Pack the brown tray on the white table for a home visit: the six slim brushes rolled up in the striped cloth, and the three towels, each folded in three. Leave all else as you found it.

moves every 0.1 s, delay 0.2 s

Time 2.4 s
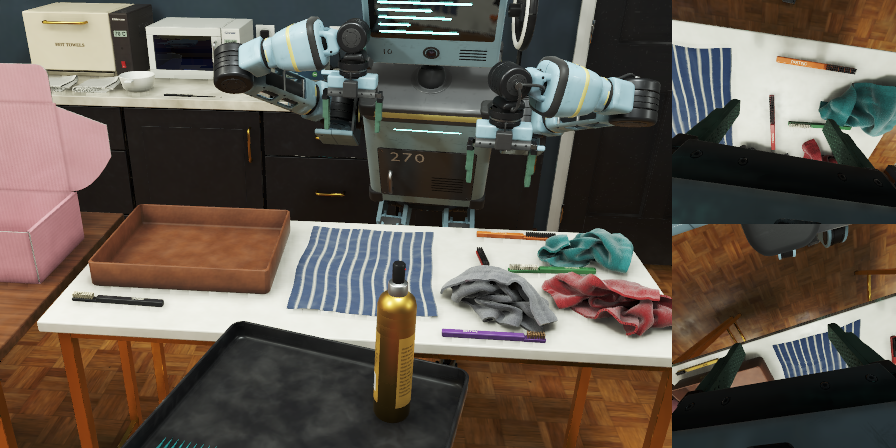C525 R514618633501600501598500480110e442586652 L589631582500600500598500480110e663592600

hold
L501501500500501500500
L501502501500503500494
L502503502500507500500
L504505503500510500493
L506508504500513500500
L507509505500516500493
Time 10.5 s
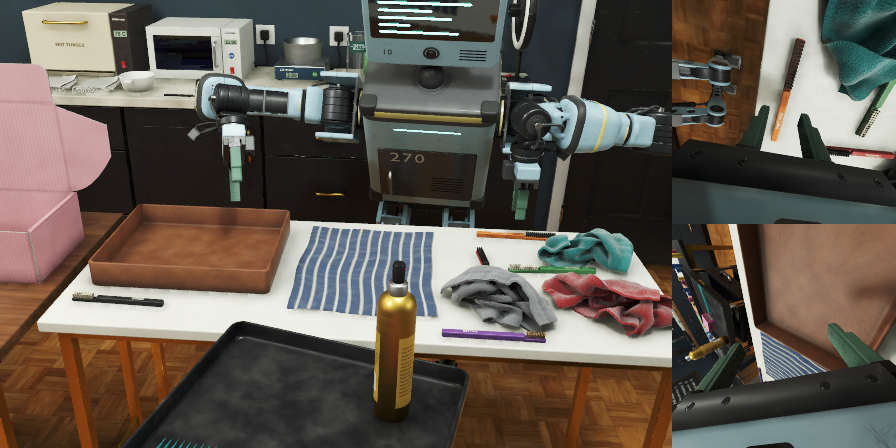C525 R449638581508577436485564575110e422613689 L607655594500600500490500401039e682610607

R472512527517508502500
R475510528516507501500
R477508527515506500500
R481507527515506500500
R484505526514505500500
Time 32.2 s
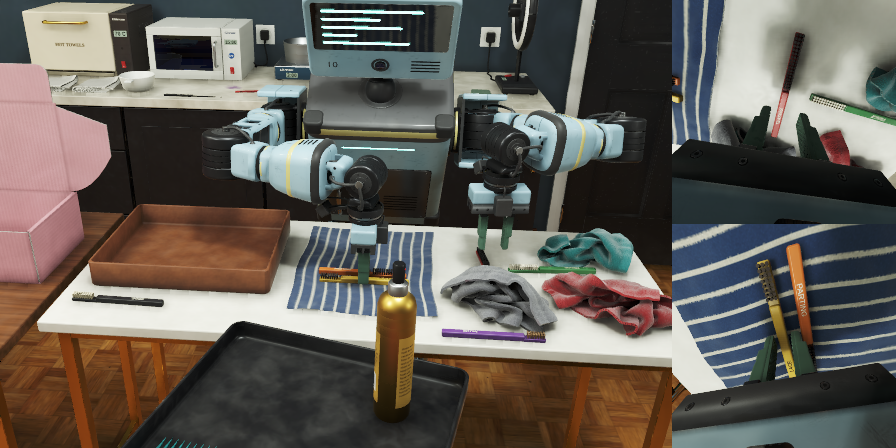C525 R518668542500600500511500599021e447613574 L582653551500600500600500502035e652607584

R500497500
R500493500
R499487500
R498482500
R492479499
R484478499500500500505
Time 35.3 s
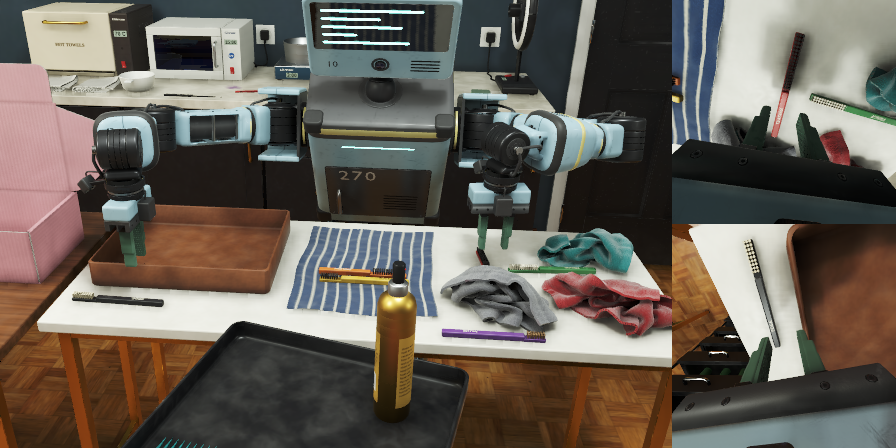C525 R408650527501600501511499599036e404609603 L582653551500600500600500502035e652607584

R485500497
R493500499
R498500500
hold
hold
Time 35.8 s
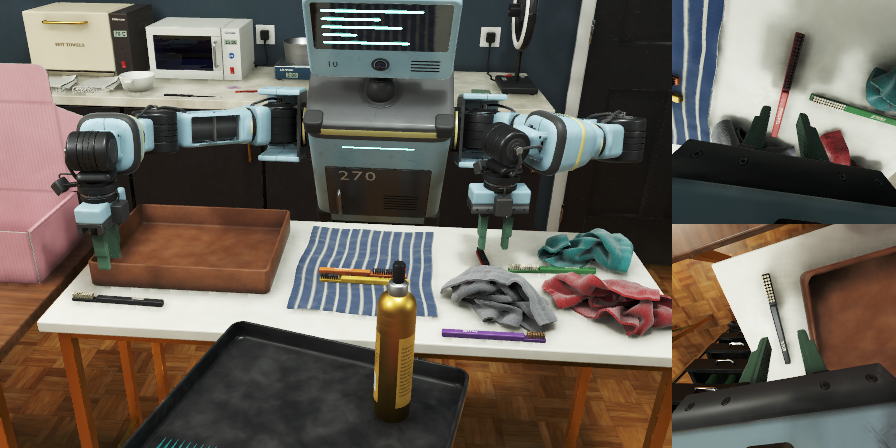C525 R398651526500600501511499599036e405610602 L582653551500600500600500502035e652607584

R500504498499500500497 L500504501
R500509497 L500508501500501500497
R501514496500501500500 L500512502
R502518495 L500515502
R502521495 L499518503500501500500
R501522496500501500500 L499519503
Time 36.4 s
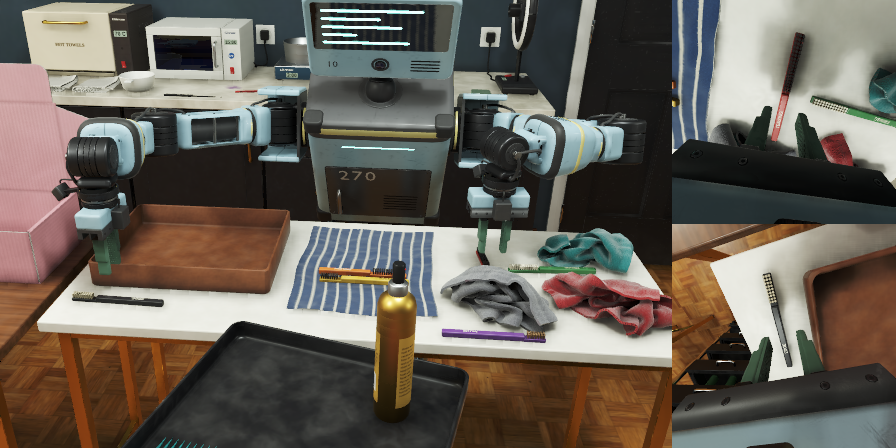C525 R398654525500600500512500599033e405611601 L582656551500600500600500501032e652608584

R501520498500501500497 L500518501
R500517499e499504500 L500516500e500504501
R500514500 L500512501e500501500
R500511500 L500509500
R500509500 L500507500
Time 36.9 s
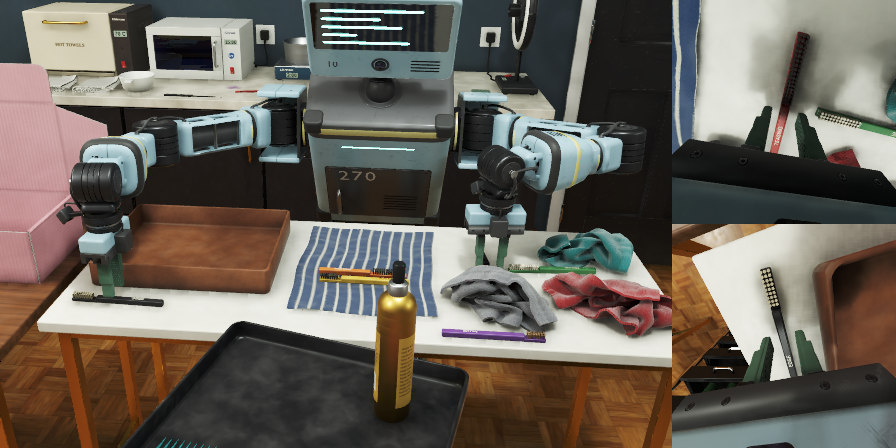C525 R399665524500600500513500599030e405615600 L582666552500600500600500500032e653612584

R500505499 L500505500
R500502500
hold
hold
hold
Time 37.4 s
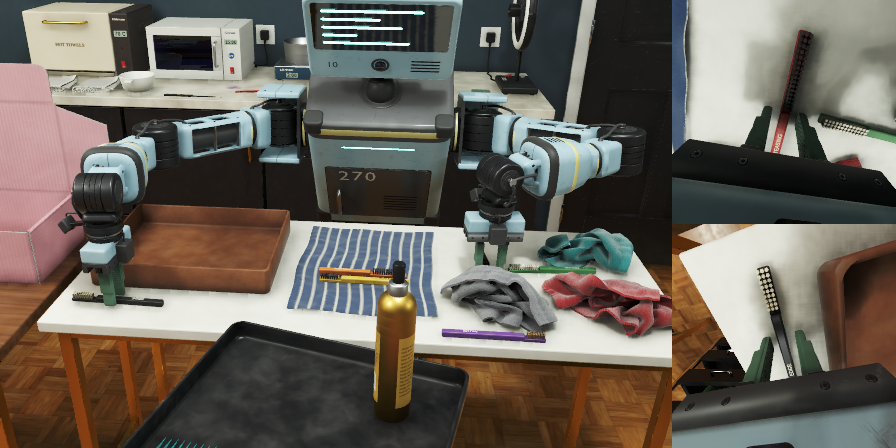C525 R399669523500600500513500599030e405617600 L582669552500600500600500500032e653613584

R500500500500500500496 L500500500500500500496
hold
R500500500500500500496 L500500500500500500496
R500500500500500500496
R500500500500500500496 L500500500500500500496
R500500500500500500496
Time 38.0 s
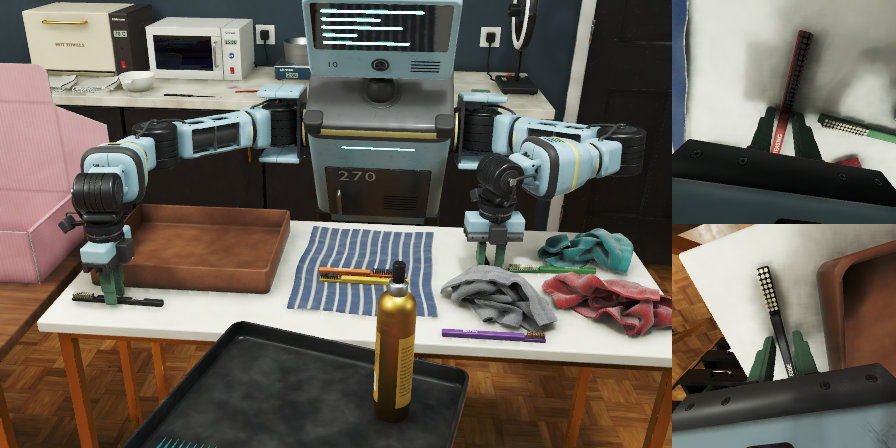C525 R399669524500600500513500599024e405617601 L582669552500600500600500500024e653613584

R500500500500500500496 L500500500500500500496
R500500500500500500496
R500500500500500500496 L500500500500500500496
R500500500500500500496
R500500500500500500497 L500500500500500500497
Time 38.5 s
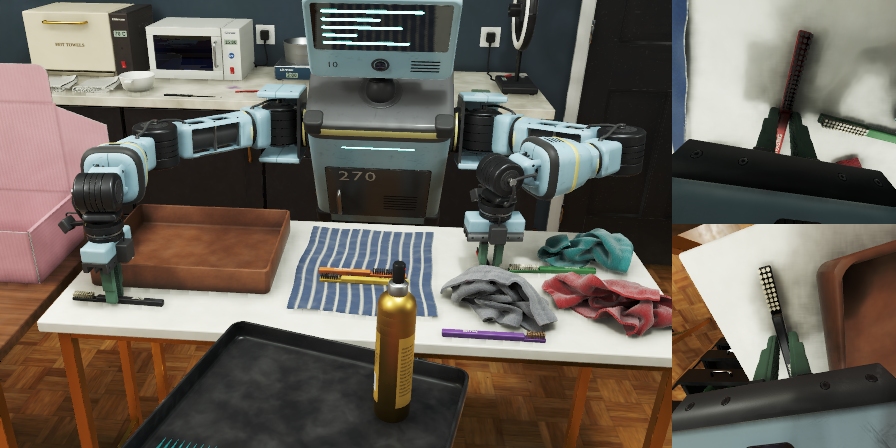C525 R399669524500600500513500599014e405617601 L582669552500600500600500500016e653613584

hold
R500500500500500500497 L500500500500500500497
R500500500500500500497 L500500500500500500497
R500500500500500500497 L500500500500500500497
R500500500500500500497 L500500500500500500497
R500500500500500500497 L500500500500500500497
R500500500500500500497 L500500500500500500497
R500500500500500500497 L500500500500500500497
R500498500500500500497 L500498500500500500497
R500495500500500500497 L500495500500501500497
R500489500500500500497 L500491500500502500497
R500484500500500500497 L500486500500503500497
R500478500500500500497 L500480500500503500497
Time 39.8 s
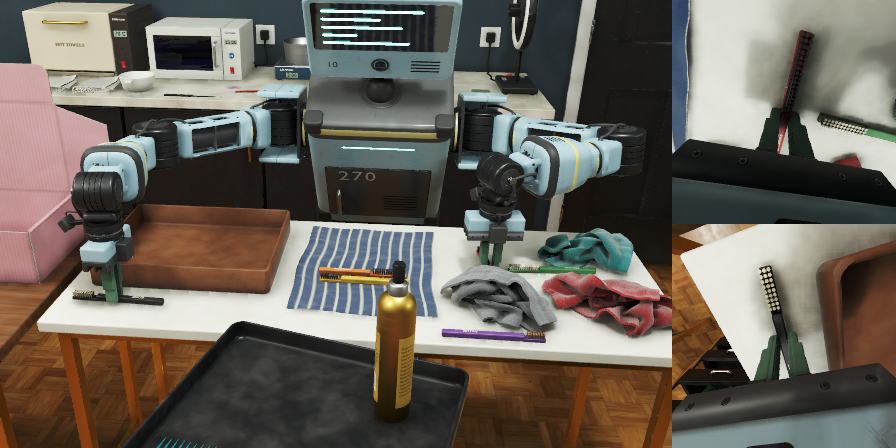C525 R399668524500600500513500599012e405617601 L582668552500600500600500499012e653613584

R500473500500500500497 L500476500500504500497
R501472501500500500497 L498475500500505499497
R504474502500500500497 L495478499500507500497
R507479504500500500497 L491483498500509500497
R511485506500499500497e497491505 L487488498500512500497e495496494
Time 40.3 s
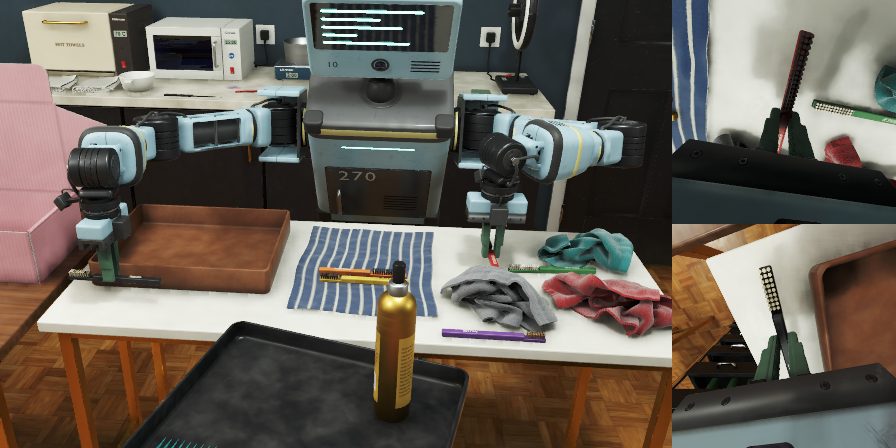C525 R399656524500600500513500599012e406612600 L582658553500600500600500493012e652609584

R514491508501499500497e495493507 L481493498500515500497e486492489
R517496509500500500497 L477497498501517500497
R520500510500500500497 L475500497500518499497
R520499510500500500497 L475500497500518500497
R521499510501500500497 L475501497500518500497
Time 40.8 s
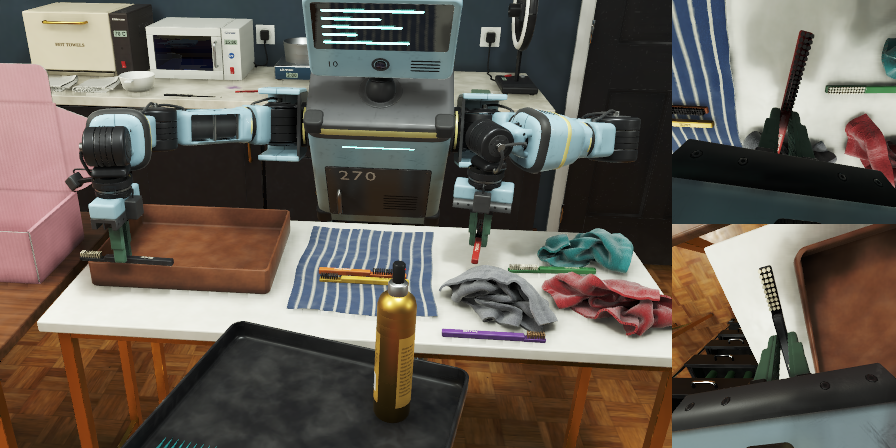C525 R405649527500600500513500599012e404609603 L574652552500600500595500469012e646605579

R520499510500500500497 L475501497500518500497
R520499510500499499497 L475501497500518500497
R520499510500499499497 L475500497500519500497
R520499510500500500497 L474500497500519500497e478497489
R520499510501500500497 L474501497500518501497e478497490
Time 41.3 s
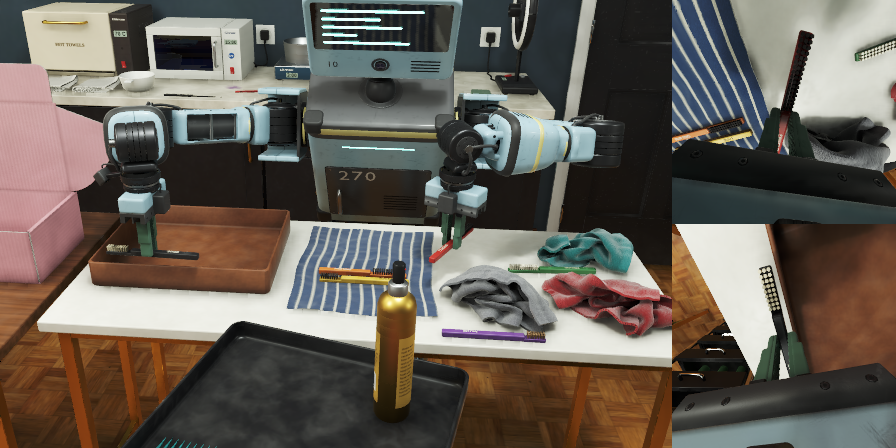C525 R416648532500600500512500599012e401609607 L560652550500600500579500439012e634605571

R520499510501499500497 L475501497499518500497
R521500510 L475501497499518500497
R521500511500500499497 L475500497500518500497
R520499511500500499497e499497503 L475500497500519500497
R519499510500500500497e500496501 L475501497500519500497
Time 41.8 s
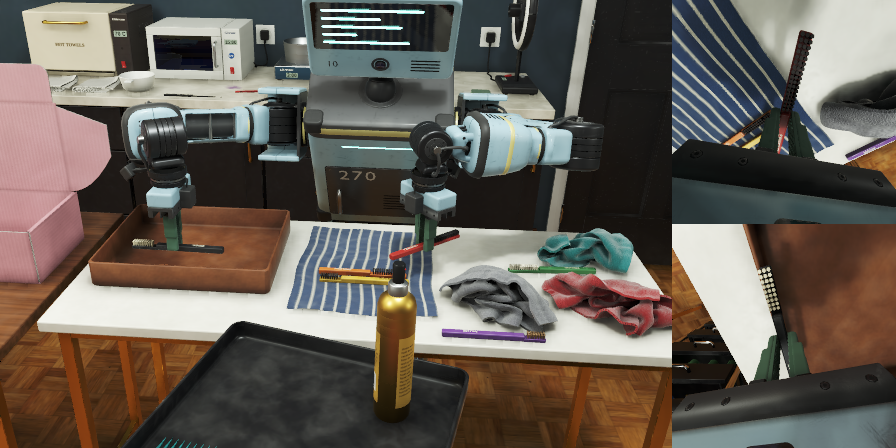C525 R427648538499600500511500599012e400609608 L546653549500600500553500415012e621604565

R520499510500500500497e501497499 L475501498500518500497
R521499510500499500497 L475501497500518500497
R520499510500499499497 L474500497500518500497
R519500510500500499497 L475502498500518500497
R518499509500500500497 L476504498500517501497
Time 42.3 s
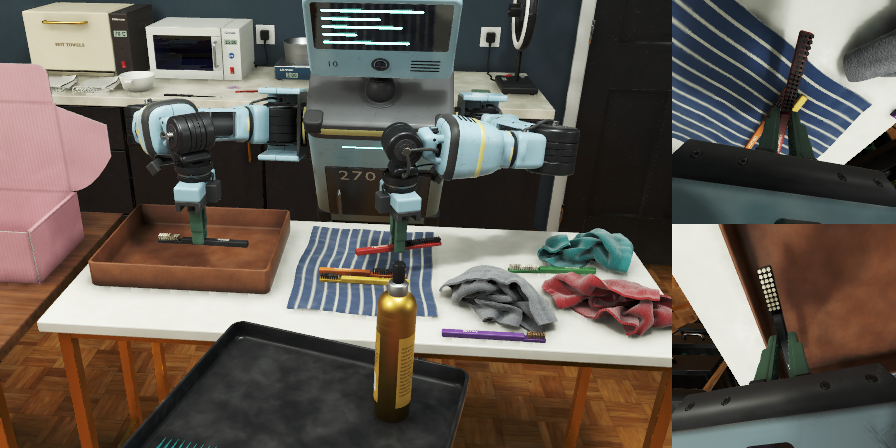C525 R438647543499600500511500599012e400608608 L533653547501600500521500402012e608605561

R516499508501500500497 L478508498500514501497
R513499506501500500497 L481513498499511500497e481505498
R508500504 L486517499499507500505e488504499
R504500502500499500497 L491519500500503500500
R502500501500500499497 L495518501500501500500
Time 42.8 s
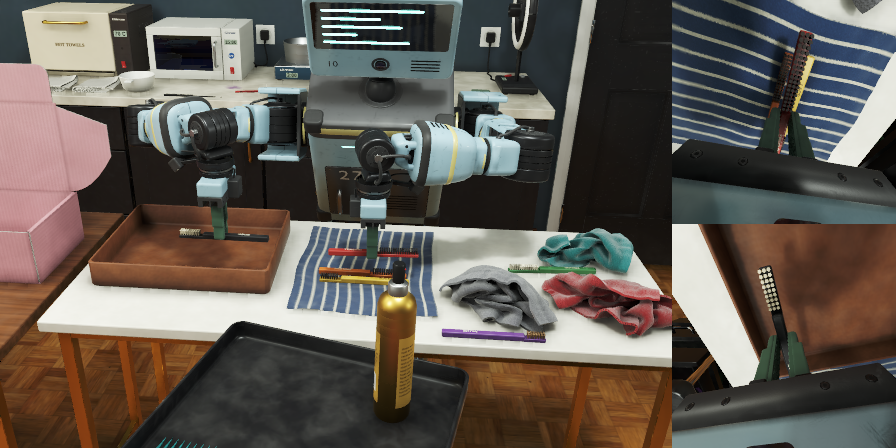C525 R447647548500600500511500599012e401608607 L520656546500600500492500400012e596608560

R501500500500500499497 L498515501
R499500500500500500497 L499510500
R499500500500500500497 L500506500
R500500500500500500497 L500503500
R500500500500500500497
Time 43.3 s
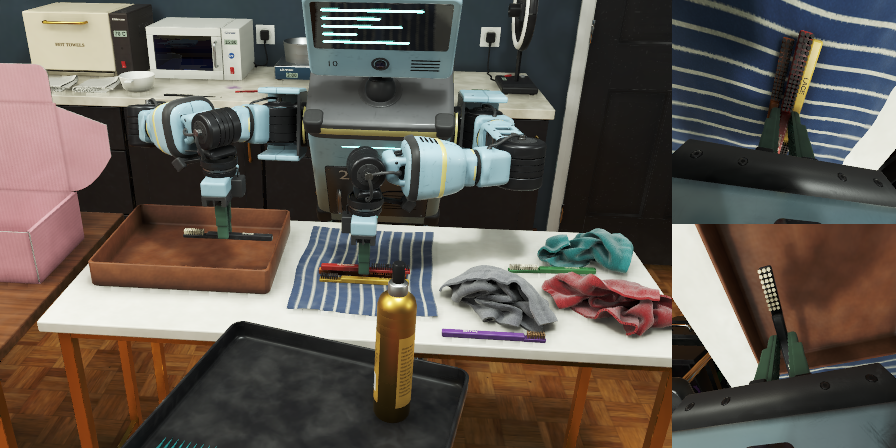C525 R449647548500600500510500599012e401608607 L517665547500600500489500401012e594612559

R500500500500500500497
R500500500500500500497
R500500500500500500497
R500500500500500500497 L500500500500500500510
R500500500500500500497
R500500500500500500497
R500500500500500500497
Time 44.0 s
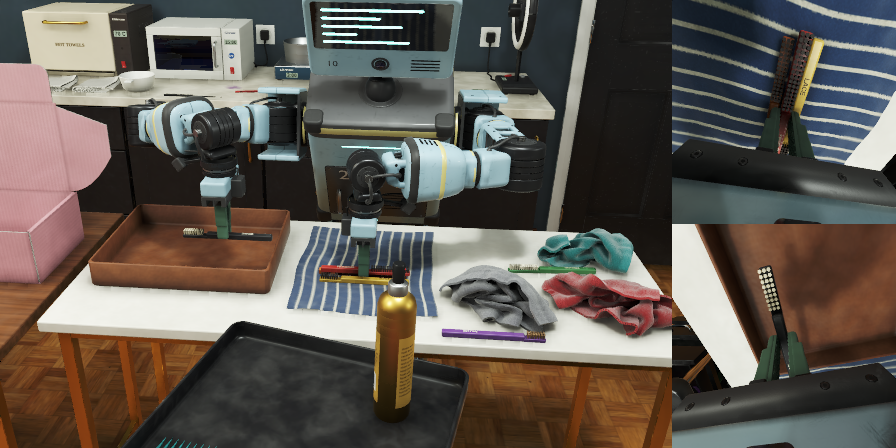C525 R448647548500600500510500599012e401608607 L517665547500600500489500401018e594612559

R500500500500500500497
R500500500500500500497
R500500500500500500497
R500500500500500500497
R500500500500500500497
R500500500500500500497 L500499500
R500500500500500500497 L500496500
R500500500500500500497 L502491500
R500500500500500500497 L504487501
R500500500500500500497 L509485501
R500500500500500500497 L517484501
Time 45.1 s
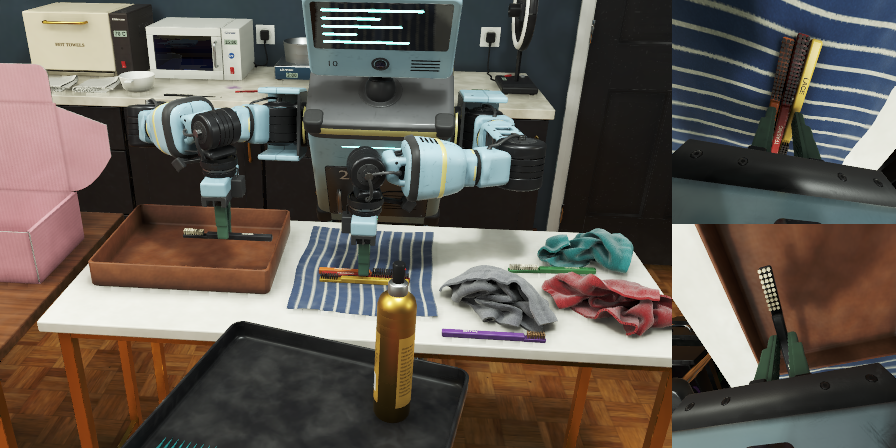C525 R448647548500600500510500599012e401608607 L518664547500600500489500401022e594611559

R500500500500500500497 L526484502500500500503
R501499500500500500497 L534487503e534491505
R500499500500500501497 L539489503
R500500500500500501497 L541490503
R500500500500500500497 L542491504501500500500
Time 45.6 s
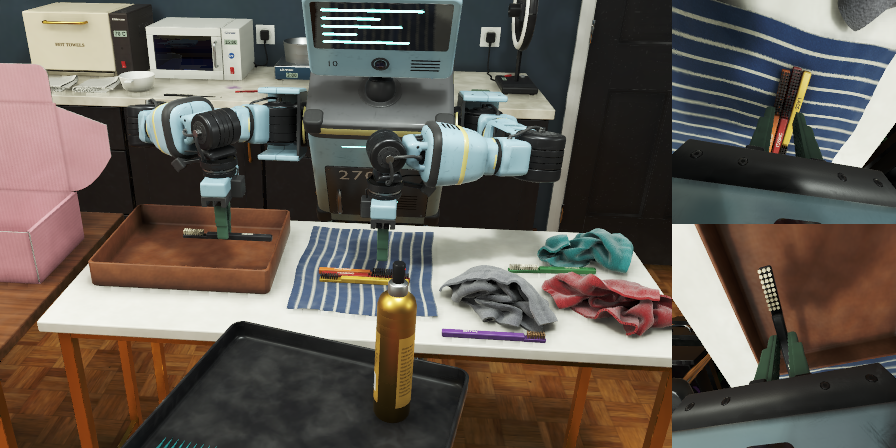C525 R448647548500600500510500599012e401608607 L529656547500600499489499401025e605607561

R500500500500500500497 L543491504
R500500500500500500497 L543493504501500500503
R500500500500500500497 L543495505e538499517
R500500500500500500497 L543497505
R500500500500500500497 L543499505500499499500
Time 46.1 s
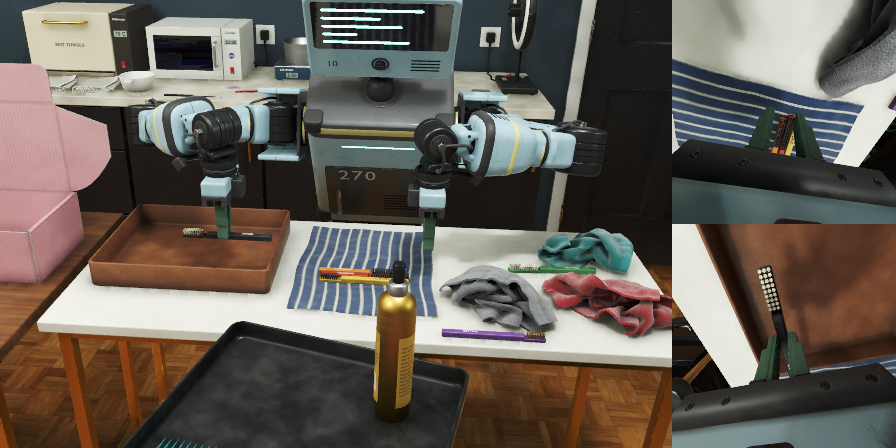C525 R448647548500600500510500599012e401608607 L552651549500600500489500401028e626607567

R500500500500500500497 L543501506500498499500
R500500500500500500497 L543501506
R500500500500500500497 L543501506500499500500
R500500500500500500497 L543502506500498500500e532504529
R500500500500500500497 L543502506e531505531
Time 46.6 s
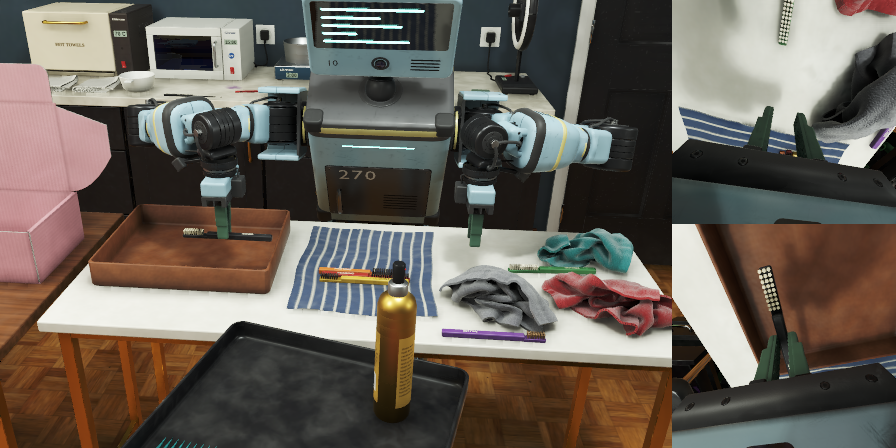C525 R448647548500600500510500599012e401608607 L575650552500600500491500400028e646609578

R500500500500500500497 L543502506e526505532
R500499500500500500497 L543503505501499500500
R500499500500500500497 L542505504500498500500
R500500500500500500497 L538509502
R500501500500500500497 L532510500
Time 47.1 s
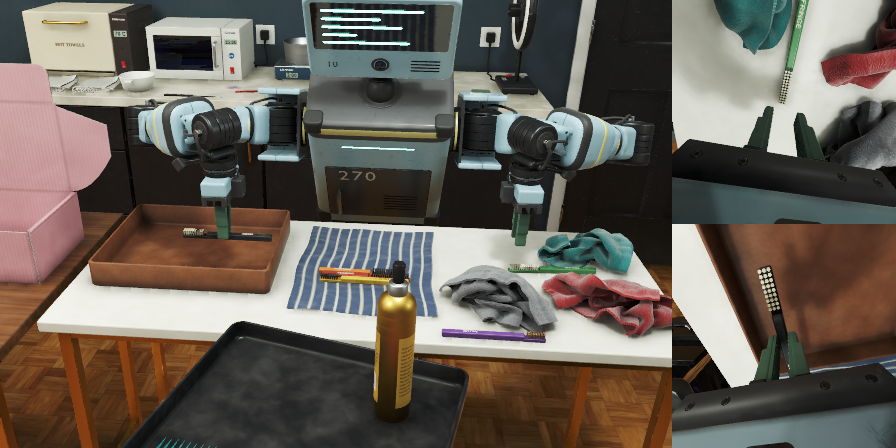C525 R448647548500600500510500599012e401608607 L598651555500600500493500400028e662612595

R500500500500500500497 L524509499
R500500500500500500497 L516508499
R500500500500500500497 L509505499
R500500500500500500497
R500500500500500500497
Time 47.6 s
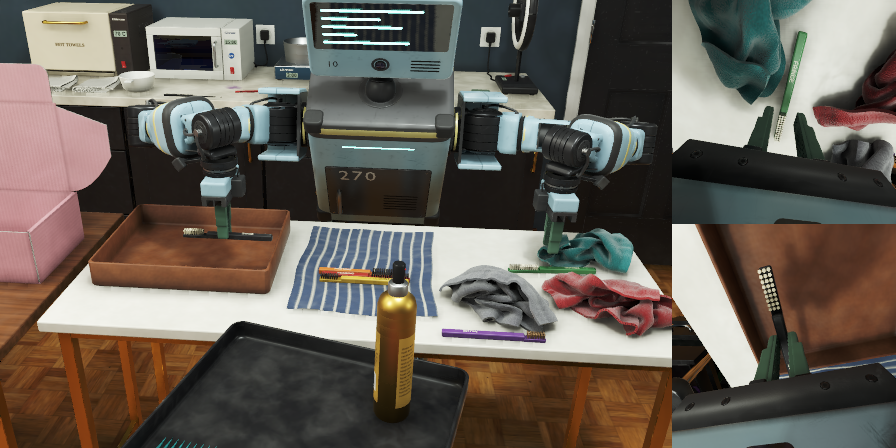C525 R448647548500600500510500599012e401608607 L614656555500600499494499400028e669616607

R500500500500500500497
R500500500500500500497
R502500500500500500497
R507500500500500500497
R514501499500500500497
R521502498500500500497e510494489
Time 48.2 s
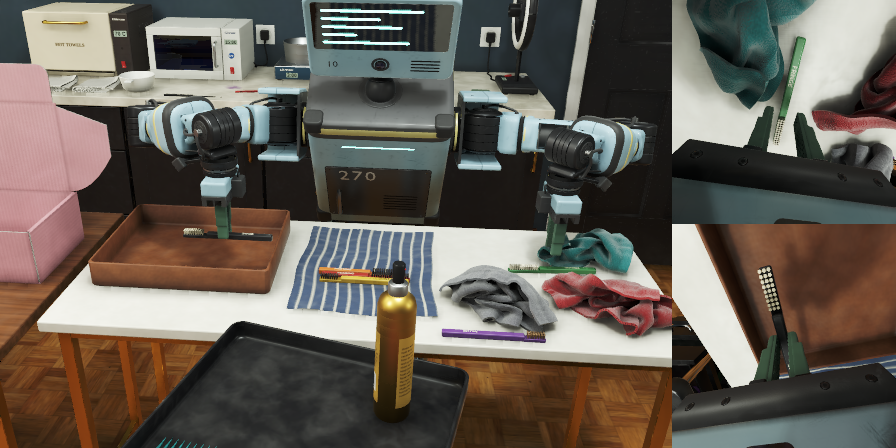C525 R449647548500600500510500599012e401608607 L615657554500600499494499400028e670616607

R529502498500500500497
R536502498500500500497
R541502497500500500497
R542503497500500500497
R541503497500500500497
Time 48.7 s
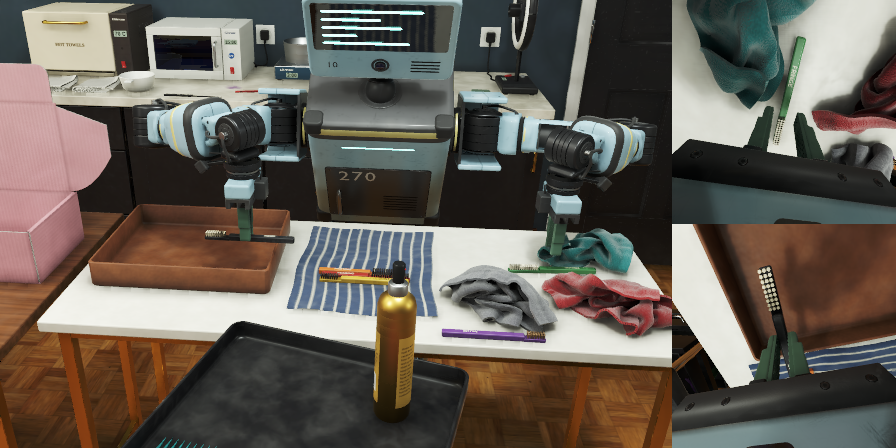C525 R462648547500600500510500599012e407606600 L615656554500600499494499400028e670617607

R541503497500500500497e525496480
R541503497500500499497e528494480
R542502497500500499497
R541504498500500500497
R541505497500500500497 L500501500
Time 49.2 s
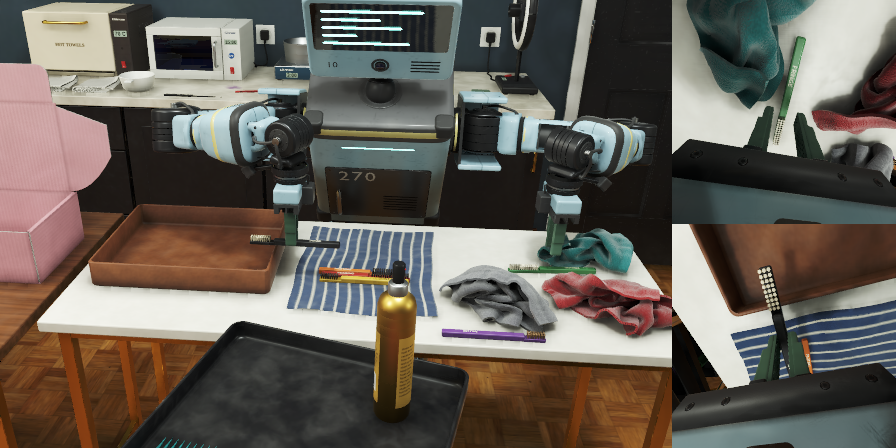C525 R484649545500600500511500599012e421605588 L615656554500600499494499400028e670616607

R540507497499500500497
R538510497499500500497e530501486
R534513497500500499497e529502488
R528513497500500499497
R521512498500500500497
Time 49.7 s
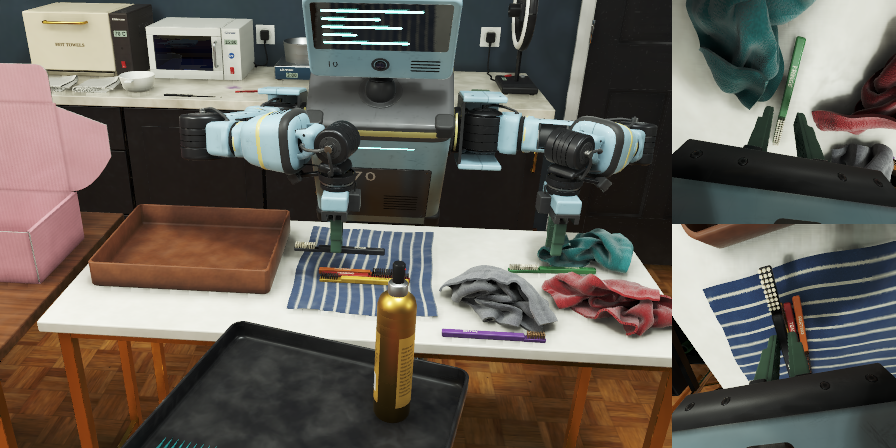C525 R506653544500600500511500599012e438605579 L615657554500600500494500400028e670616607

R514508499500500500497
R509504499500500500497
R503502499500500500497
R500501500500500500497
R500500501500500499497
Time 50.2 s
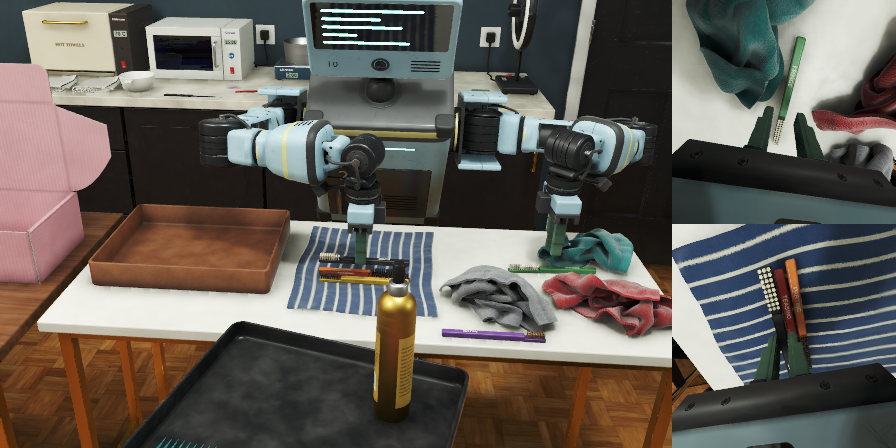C525 R516658543500600500511500599012e447607575 L615657554500600499494499400028e670616607

R500500500500500499497
R500500500500500500497
R500500500500500500497 L500501500
R500501500500500500497 L500502500
R500502500500500500497 L499505499
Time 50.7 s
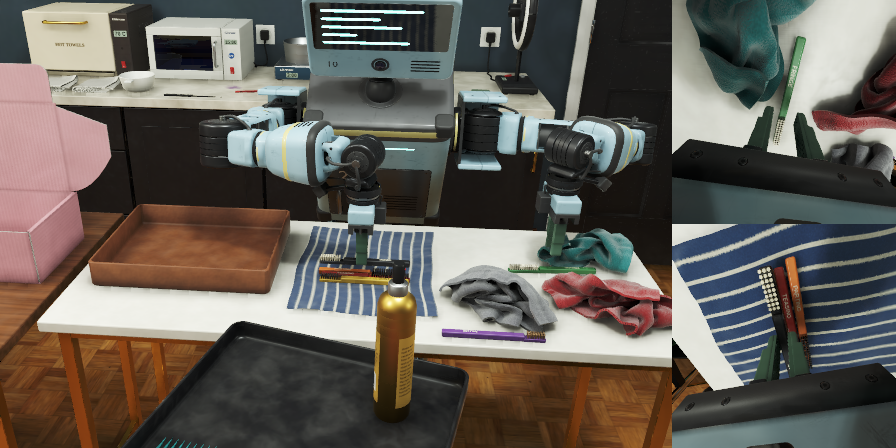C525 R517658543500600500511500599012e447607575 L615657554500600499494499400028e670616607

R500504500500500500497 L499508499
R500506500500500500497 L499511499
R500507500500500500497 L499513500
R500507499500500500497 L498515500
R499507499500500500497 L498515499
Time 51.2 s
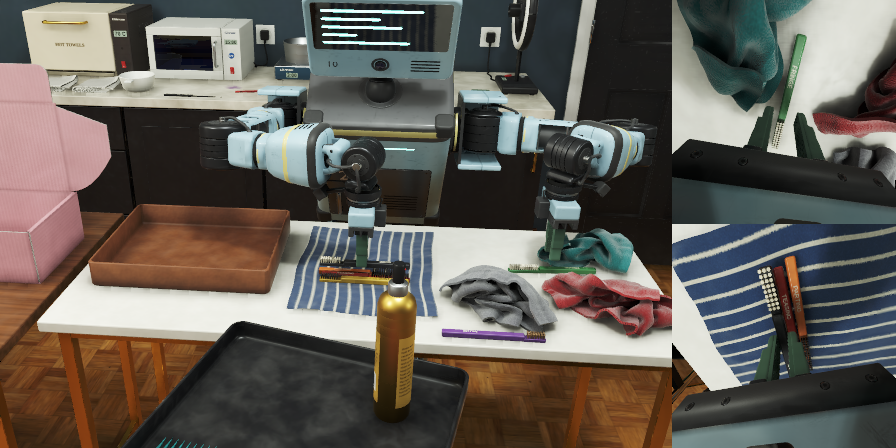C525 R517660543500600500511500599012e446608575 L614660554500600500494499400028e670617607

R499507500500500500497 L498513499
R500507500500500500497 L499511499
R500505500500500500497 L499509500500500500497
R500503500500500500497 L499507500
R500502500500500500497
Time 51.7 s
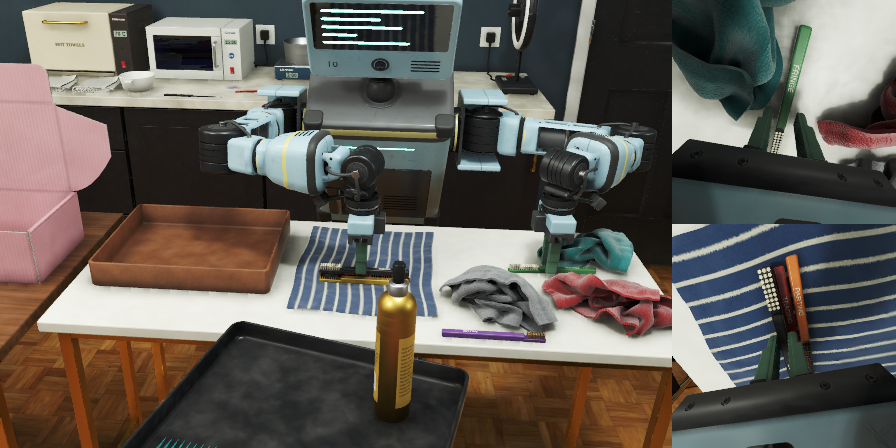C525 R516664543500600500511500599012e446610575 L613667554500600499494499400028e670619607

R500501500500500500497 L500501500
hold
hold
R500500500500500500497
R500500500500500500497
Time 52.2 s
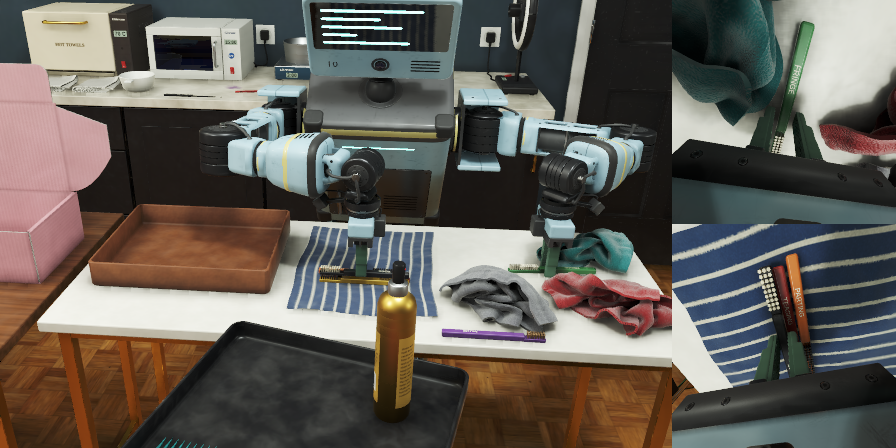C525 R517665543500600500511500599012e446611575 L613669554500600500494500400025e669620607

R500500500500500500497
R500500500500500500497
R500500500500500500497
R500500500500500500497
R500500500500500500510 L500500500500500500496
hold
L500500500500500500496
hold
L500500500500500500496
hold
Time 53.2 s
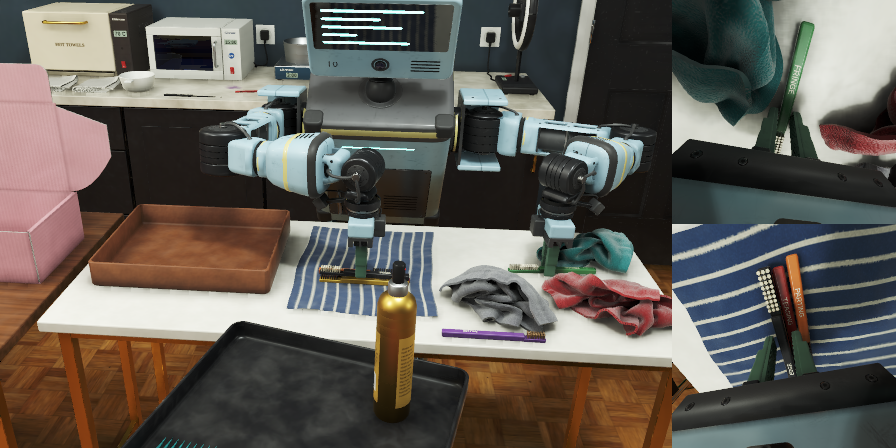C525 R516665543500600500511500599022e446611575 L613669554500600500494500400017e669620607

L500500500500500500496
hold
L500500500500500500497
L500500500500500500497
L500500500500500500497
L500500500500500500497
L500500500500500500497
L500500500500500500497
L500500500500500500497
L500500500500500500497
L500500500500500500497
L500500500500500500497
L500500500500500500497
L500500500500500500497
R500499500 L500498500500500500497
R500497500 L500495500500500500497
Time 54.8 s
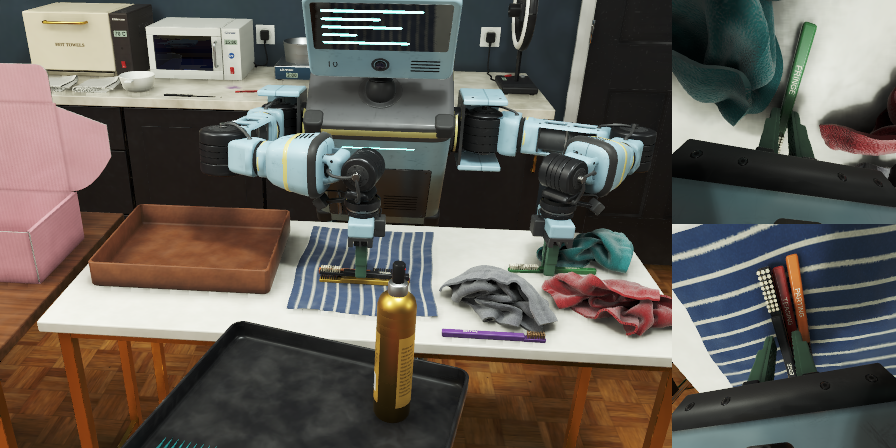C525 R516665543500600500511500599022e446611575 L613669554500600500494500400012e669620607

R500495500 L500489500500500500497
R500493500 L500482500500500500497e499492498
R500490500e501491501 L500476500500500500497
R500488500 L500471500500500500497
R499487500 L499469500501500500497
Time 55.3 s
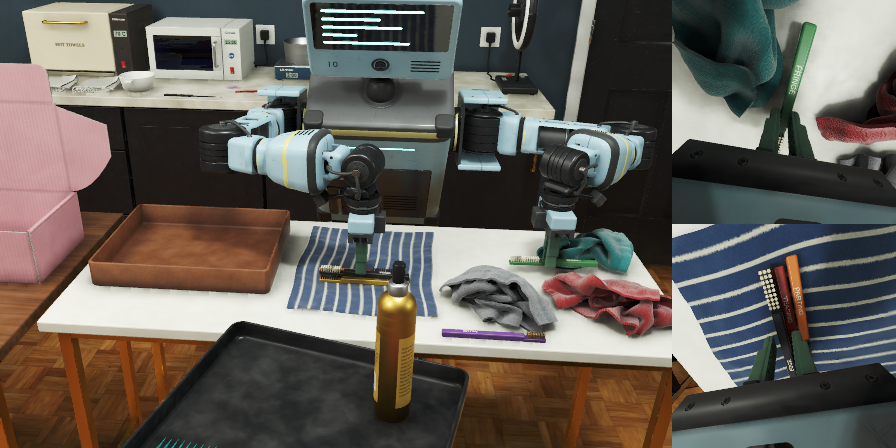C525 R517662543500600500511500599022e446610575 L613663554500600500494500400012e669618607

R497487500 L497470499501500500497
R492488499500500500503 L491474499500500500497
R484489498 L483480499500500499497
R474490497 L474487498500500499497
R465492496 L465494497500501500497
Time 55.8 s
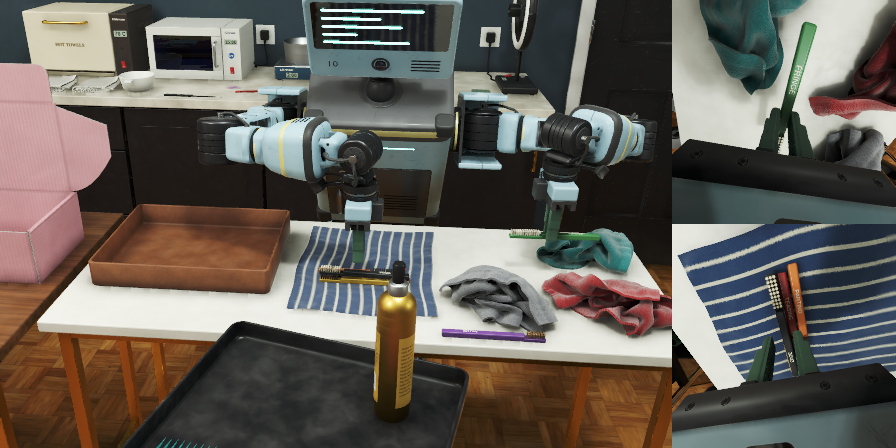C525 R514656542500600500511500599025e445606576 L611648554500600500494500400012e667614603

R459493496500500500505e469497513 L459498497500501501497e480492473
R456494496e468497515 L456500497500501500497e477490471
R455493496500500500503e469498516 L456500497500501500497e475492471
R455494495 L456500497500502500497e472493471
R455494495500500500504 L456500497500502500497e470493472
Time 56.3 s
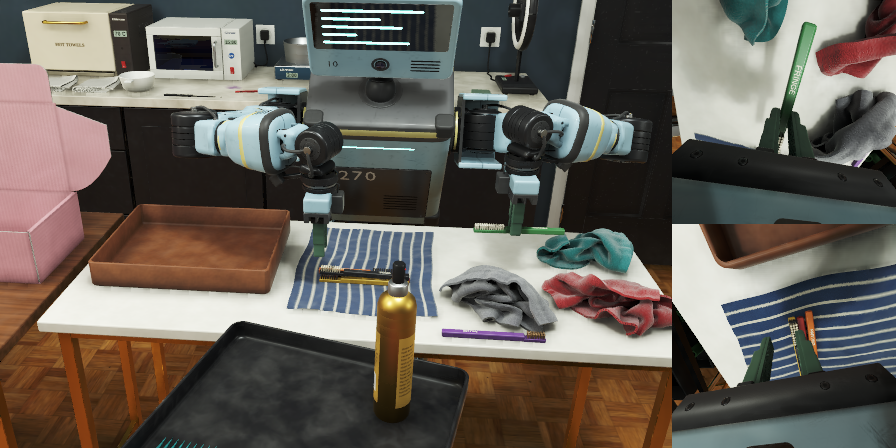C525 R494651540500600500511500599033e431605582 L590646552501600500493500400012e658609590

R456493495 L455500497500501500497e468494473
R459493496 L455501497500501501497e467496475
R465495496500500501500 L456503497500501501497e465496477
R474496497 L456503497500501500497e465496479
R484498498 L455504497499500500497e461496480
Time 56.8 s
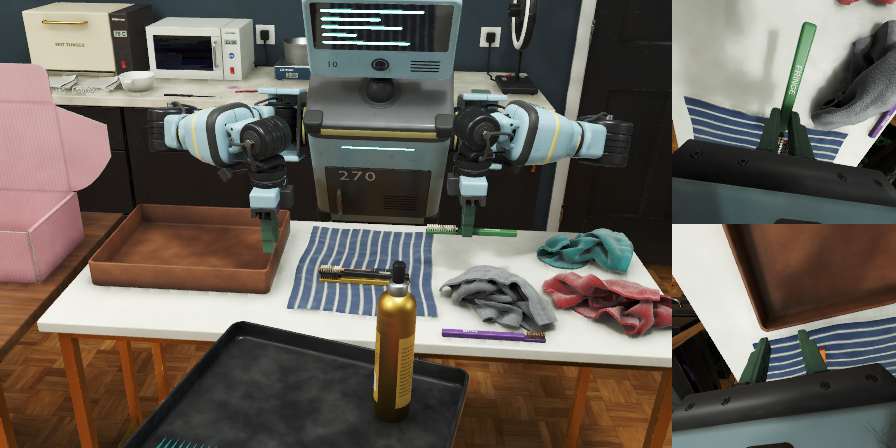C525 R470648538501600500511500599037e417605591 L566646551500600500490500401012e641606575

R492499499500500500503 L455506498499500500497e462496483
R497500500 L456507498500500500497
L455507498500500501497
L455507498500500501497
R500500500 L457508498500500500497
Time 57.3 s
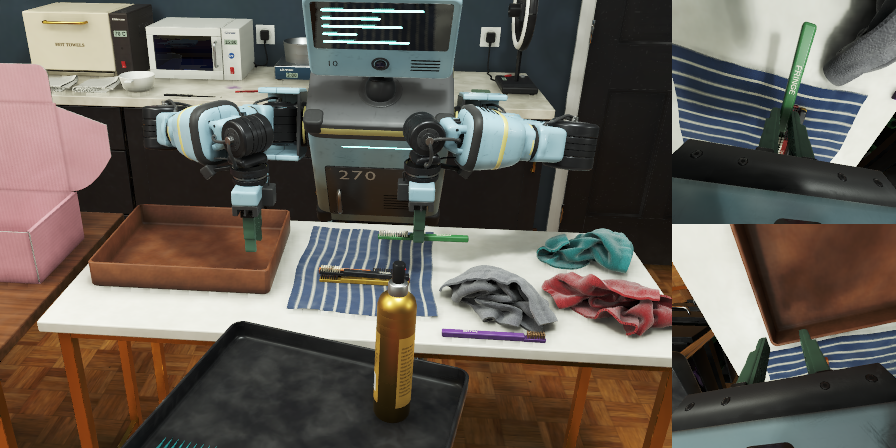C525 R464647537500600500510500599040e413605594 L542649550501600500490500401012e619604565

L459512499499500500497e462501494
L464516500499500500497
L471518500500500501497
L479520501500500501497
L487519501500500500497
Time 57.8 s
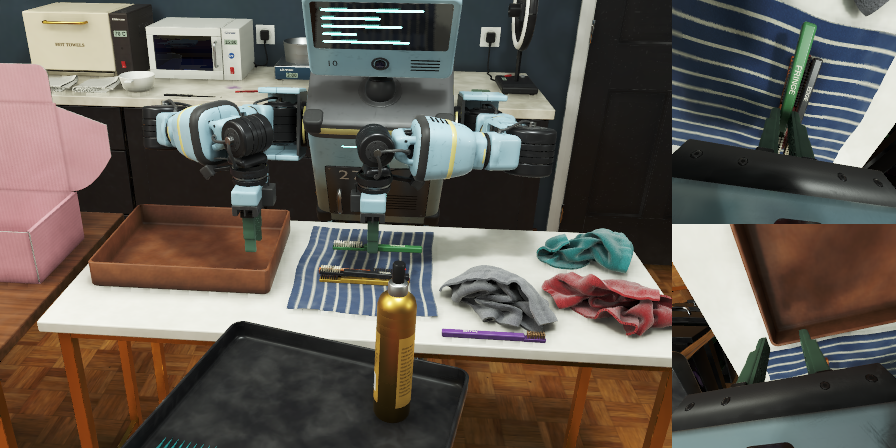C525 R464647537500600500510500599040e413605594 L520655550501600500490500401012e598605560

L494516501499501500497
L498512500500500500497
L500508500500500500497
L500504500500500500497
L500502500500500501497
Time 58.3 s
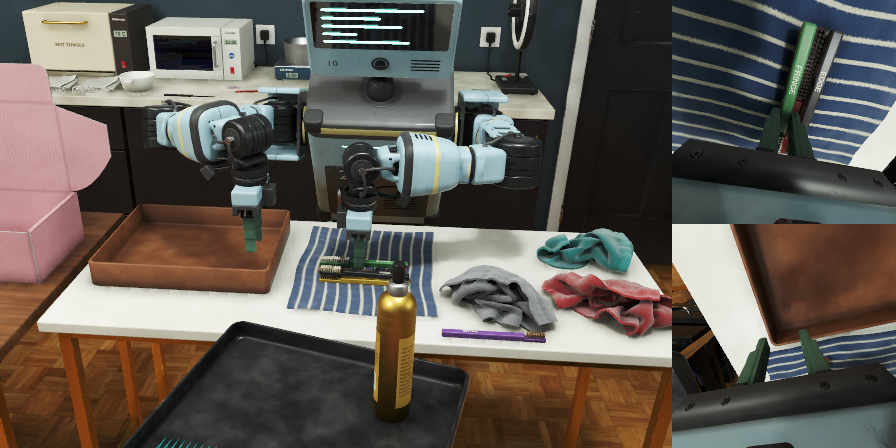C525 R464647537500600500510500599040e413605594 L515664550501600500490500401012e592611559

L501501500500500500497
L501500500500500500497
L500500500500500500497
L500500500500500500497
L500500500500500500507
hold
